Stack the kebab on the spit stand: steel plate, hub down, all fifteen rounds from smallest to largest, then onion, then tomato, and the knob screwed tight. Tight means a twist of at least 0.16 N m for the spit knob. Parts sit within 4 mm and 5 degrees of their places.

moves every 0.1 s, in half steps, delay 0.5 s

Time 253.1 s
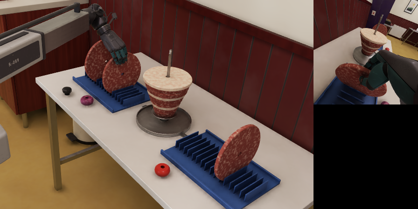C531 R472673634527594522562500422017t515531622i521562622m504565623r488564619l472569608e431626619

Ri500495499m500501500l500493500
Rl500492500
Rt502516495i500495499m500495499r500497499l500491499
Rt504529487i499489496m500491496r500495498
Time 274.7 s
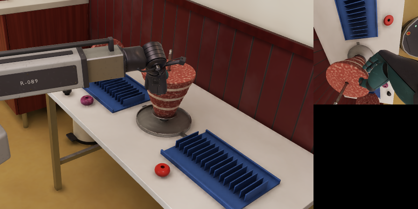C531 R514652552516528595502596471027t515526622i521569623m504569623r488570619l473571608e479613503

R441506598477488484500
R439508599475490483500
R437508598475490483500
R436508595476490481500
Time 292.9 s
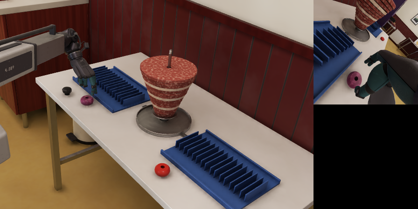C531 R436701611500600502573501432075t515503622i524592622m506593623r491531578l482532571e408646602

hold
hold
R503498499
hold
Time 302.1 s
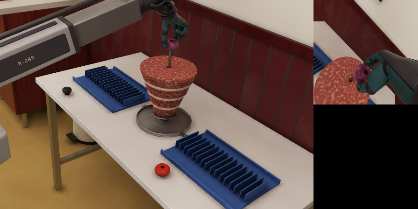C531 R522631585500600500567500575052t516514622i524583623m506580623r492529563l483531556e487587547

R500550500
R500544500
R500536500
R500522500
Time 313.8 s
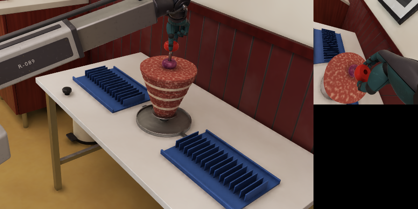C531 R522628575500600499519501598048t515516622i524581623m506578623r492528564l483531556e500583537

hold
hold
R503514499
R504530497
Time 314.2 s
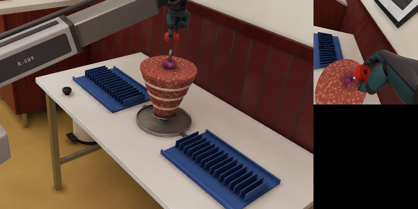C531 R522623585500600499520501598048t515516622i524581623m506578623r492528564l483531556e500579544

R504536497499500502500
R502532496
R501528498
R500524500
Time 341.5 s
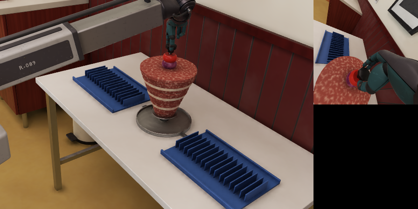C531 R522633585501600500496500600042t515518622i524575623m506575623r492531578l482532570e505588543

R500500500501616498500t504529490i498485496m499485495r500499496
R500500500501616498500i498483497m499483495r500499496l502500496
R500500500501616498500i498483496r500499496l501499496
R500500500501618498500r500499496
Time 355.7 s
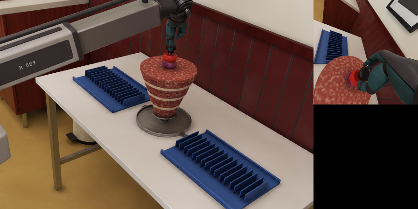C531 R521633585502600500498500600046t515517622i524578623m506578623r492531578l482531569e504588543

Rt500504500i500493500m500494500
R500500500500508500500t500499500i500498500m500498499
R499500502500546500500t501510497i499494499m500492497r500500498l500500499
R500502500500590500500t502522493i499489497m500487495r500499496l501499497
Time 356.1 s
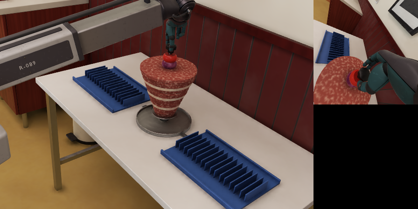C531 R521633585501600501495500600045t515517622i524577623m506576623r492531578l482532570e505588543

R498500499500612500500t503530489i498485496m500484494l502499496
R498500499500616500500t504528491i498485497r500499496l502500496
R500498500501616498500t504527491i498483497m499482494r500499496l502500496
R498498499501616498500m499481494r500499496l501499496
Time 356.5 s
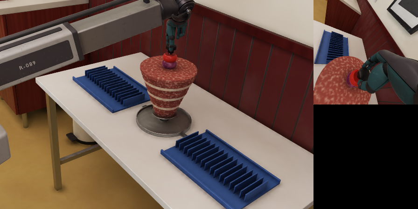C531 R522633585501600500501500600038t515519622i524572623m506573624r492531578l482532570e505588543

R498500499501616498500r500499496l501499496
R498500499500616500500r500499496l500499496
R498498499498618499500i497482496r500499496
R497498501498616499500r500499496l500500498
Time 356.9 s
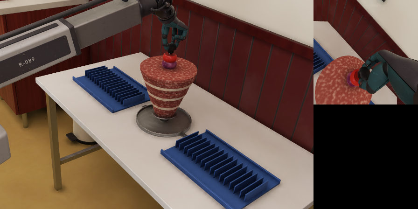C531 R522633585500600500572500570034t514523621i524572623m507573623r492530574l483531565e487589546

R496498500498618499500r500499496l500501498
R496498500499608502500
R496498500499570502500m499482494r500500497l500501499
hold
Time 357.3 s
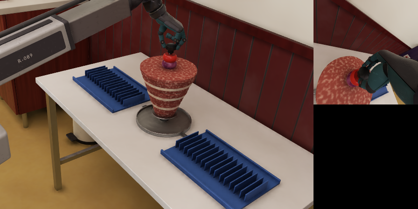C531 R522633585500600502600500494034t516523621i525572623m507573623r492529570l484530560e477589562

R496498500499506502500
Rt500527490r500501498l501500500
hold
R500498500500500500500
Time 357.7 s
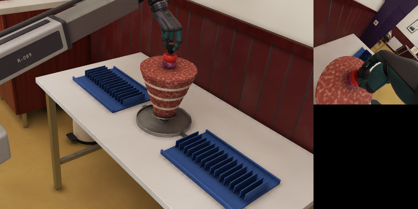C531 R522633585502600501567500425034t517523622i525572623m507572623r492528566l483531557e483588582

hold
hold
hold
R500500500
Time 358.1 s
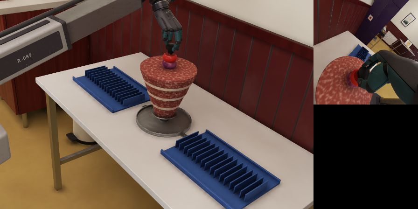C531 R522633585502600501562499422034t517523622i525572623m506572623r492529565l483531557e485588585

hold
hold
hold
R500500500
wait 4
R497498501t500516495i498491498m500491497
R494498499499498502500t500502500i500499500m500499500r500500499
Rt500499500i500501500m500501500r500499500
R496498500500492500500r499500500
R497500501500454500500t499499500i499500500m500500499r500501500
R498500499500410500500t499499500m500500499r500501500
R498500499500388500500t499495500i500502500m500504500
R499500502499384497500i500505499m500505500r500500504l500500506
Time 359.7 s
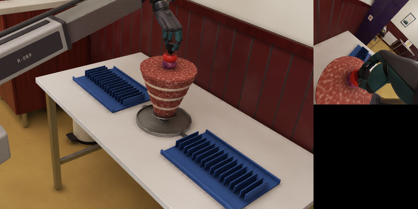C531 R522633585501600500563499422035t517522622i524572623m506573623r492529565l483531556e485588585

R499500502501382498500t499497500m500505500r499501507l499500505
R500500500501382498500i499503499m500501500r499501505l499501509
R503500499501384498500i499500500r499500503l499500504
R503498499503386499500r499501506l499501505
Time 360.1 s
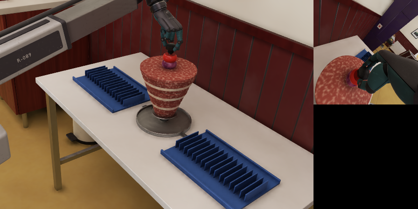C531 R522633585501600500578500437039t517521622i524575623m506574623r492529565l483531557e480588578

R502498501502384501500i500498501l500501502
R502498501502384501500r500501503l500501502
R502498501502384501500r500501502l500501505
R503498499502392501500
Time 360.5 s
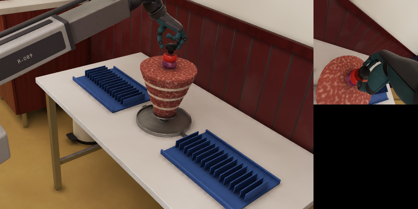C531 R521634585500600499596500526048t516517622i524580622m506579623r492530571l483531562e478589557

R504498500502430501500
R502500501502472501500
hold
hold
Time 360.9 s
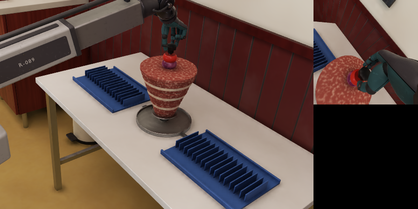C531 R521634585501600499555500584047t515516622i524578623m506578623r491531576l482532566e491589544

Rt500501500i500494500m500498500
R502500501500502500500t500504500i500491500m500495500
Rt500508500m500495500
R502500501500510500500t499509500m500495500
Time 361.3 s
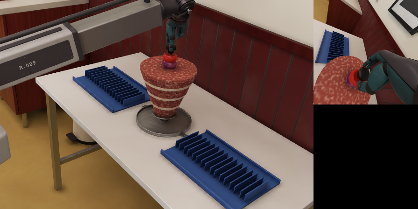C531 R522633585502600500496500600047t515516622i524578623m506578623r491532578l482532570e505588543

R500502500499548502500t500498500m500495500
R500502500499588502500t500505499i499491499m500497499l501500500
R499502502502610501500t502516495i498485497m500491497r500499496l501499497
R501502498501614498500t503527491i497481496m500485495l502499496
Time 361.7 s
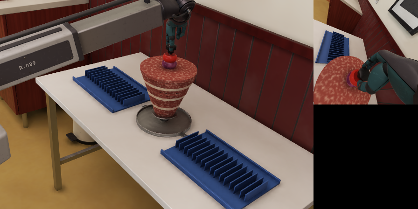C531 R522633585502600500496500600040t516518622i524572624m506575623r491532578l481532570e505588543

R501500498501616498500t503528490i497480495m499484494r500499496
R501500498499616497500t503526491r500499496l502500496
R499500497499616497500r500499496l502499496
R500500496498616499500i497479495r500499496
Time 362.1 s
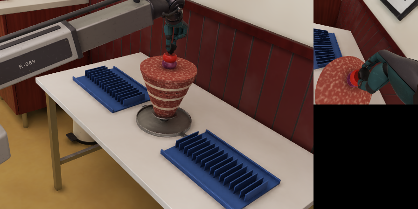C531 R521633585500600500538500593036t515521622i524570624m506574623r491531578l482532570e497588543

R498500495500616500500m500484495r500499496l501499496
R497498496500618500500t500524492i497480495m500485495r500499496l500499496
R497498496497618501500
R495498497497610501500t499522493i496481495m499486496r500499496l500500498
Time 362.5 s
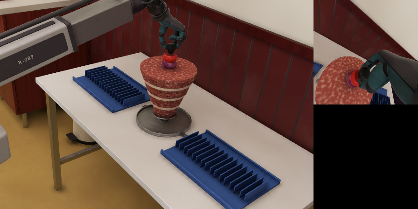C531 R522633586500600501594499535033t516523621i524570624m506573623r491530574l483531565e480589553

R495498497497570501500t499521493m499487496r500500496
Rt498520494i497482496r500500496l501501499
Rt498521493r500500496l500501499
Rt498524492i497481496m500486496
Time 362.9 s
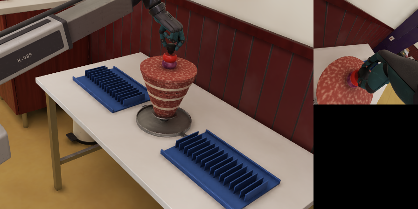C531 R522634585502600502589500454033t517523621i525570624m506573623r492529570l483530560e478589572

R498498499500500500500
hold
hold
hold
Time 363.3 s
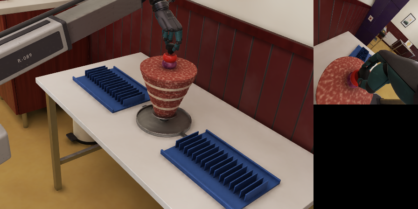C531 R523634585502600501563499422034t517523621i525570623m506573623r492529566l483531557e485588585

R500498500500500500500
hold
hold
hold
R500500500500500500500
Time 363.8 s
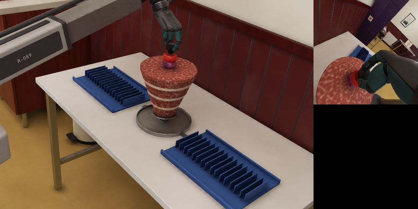C531 R523634585503600501563499422033t516523621i525570624m506573623r492528565l483531556e485588585

hold
hold
hold
hold
R494498499499500502500t500514496i499490498m500493498
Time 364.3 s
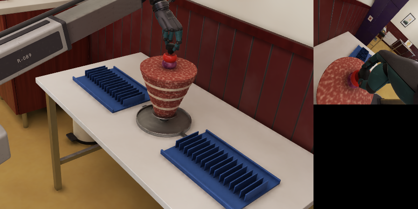C531 R523634585503600501562499422033t515522621i524569624m506572623r492528565l483531556e485588585

R490498497498498504500t500501500i500499500m500499500r500500499
R490500497t500499500i499500500m500501500r500500501l501500500
R492500498499492502500i499500500r499500500l500500499
R495500497499454502500t498499500i499499500m500500499r500500499l499500500
R498500499499410502500t499499500i499499500m500501500r500500499l500500501
R498500499500388500500t499495500i499501499m500504500l500500501
R499500502501384498500t500495500i499505498m500507500r500500504l500500502
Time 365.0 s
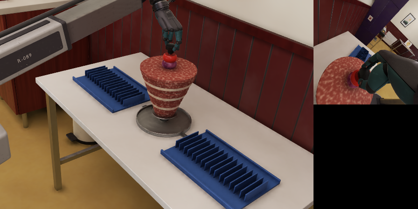C531 R523634585502600501562499422034t515522621i525570624m507573623r492528565l483531556e485588585

R499500502501384498500t500497500i499506498m500504500r500502509l500501507
R500500500501382498500m500501500l500500507
R500500500500382500500i500501500m500498500r500502508l500501510
R500498500502384501500i500498501l500501508
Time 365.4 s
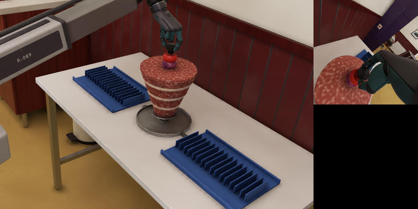C531 R522634585500600500584500446039t515520622i525574624m506575623r492528565l482531556e480589578

R502498501503384499500r500501504
R503498499503384499500
R503498499502384501500l500501502
R504498502502392501500
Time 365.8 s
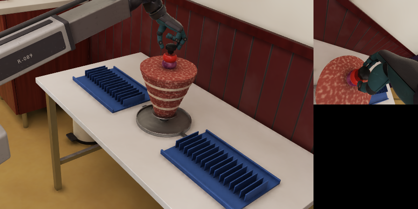C531 R521634585501600499597500526048t515516622i524580622m506580623r492530572l482531562e478589557

R504500502502428501500
hold
R500500500501494503500
hold
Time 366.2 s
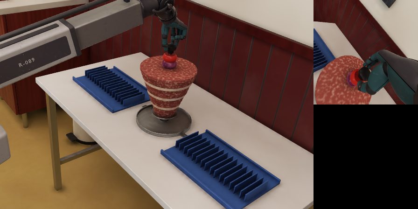C531 R521634585502600499546500589047t515516622i524578623m506578623r492531578l482532569e491589544

hold
Rt500501500i500498500m500498500
R499500502500502500500t500504500i500495500m500495500
Rt500508500m500495500
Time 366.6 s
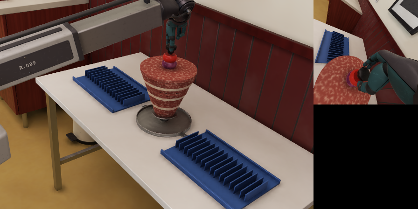C531 R522634585502600500496500600047t515516622i523578623m506578623r492531578l482533570e505588543

R501500503500510500500t500509500i500494500m500495500
R502500501500548500500t500499500i500495500m500495500
R500502500500588500500t501504499i500497500m500496499r500500499
R497502501500610500500t502516496i499492499m499491497r500499496l501499497
R500500500501614498500t503527491i498487497m499485495l501499496
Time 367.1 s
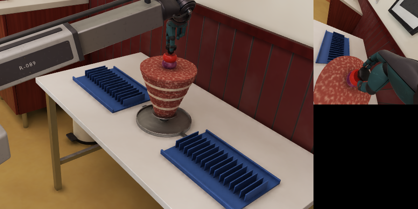C531 R522633585501600500496500600044t515517622i523576623m506576623r492531578l482533570e505588543

R500500500501614498500t503527490i498485496m499483494r500499496
R500500500501616498500t503528490i498483496m500481494r500499496l501499496
R501500498500616500500i498482496r500499496l501499496
R499500497498616499500r500499496
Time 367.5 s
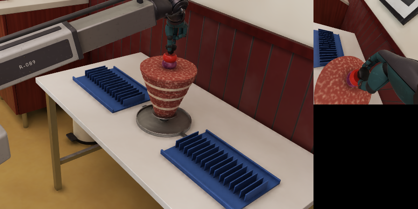C531 R522634585501600500528500596038t514520622i524572623m507574624r492531578l482533570e497589543

R499500497498616499500m499480493r500499496l501500496
R498498499498618499500r500499496l501500496
R498498499500618500500
R496498498499610502500t501527490r500499496l500500497
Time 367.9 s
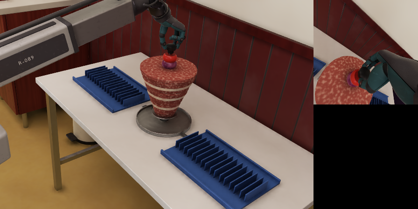C531 R522634585500600501585499553034t515524621i524572623m506574623r492530575l483532566e480589553

R496498498497570501500
R496498498497528501500t500527490m499481494r500500496
hold
hold
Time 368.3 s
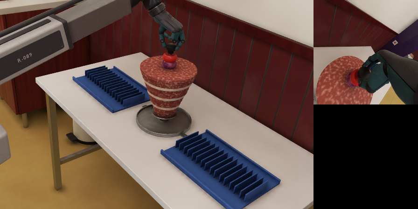C531 R522634585501600501593500464034t517524621i525572623m507573623r492529570l483531561e478589572

R498498499500500500500
Rt499528490r499501498l501500500
hold
hold
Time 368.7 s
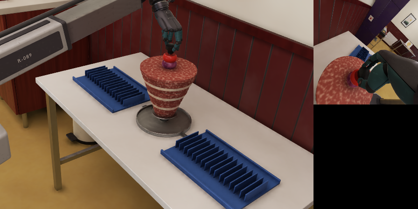C531 R522634585502600501563499422034t517523621i525571623m507573623r492528566l483531557e485588585

R500500500500500500500
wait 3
R500500500
hold
hold
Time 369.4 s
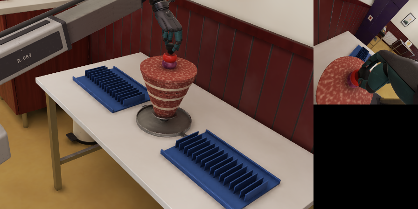C531 R523634585502600501562499422034t516523622i524571623m506573623r492529565l483531557e485588585

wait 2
R496500498t500516496i498491499m500490497r500500499l500500501
R492498498499498502500t500502500i500499500m500499500r500500499l500500501
Rt500499500i500501500m500501500r499500500l501500500
R495500497499492502500r499500500l501500500
R496500498499454502500t499499500i499500500m500500499r500500499
R498500499500412500500t499499500m500501500r500500499
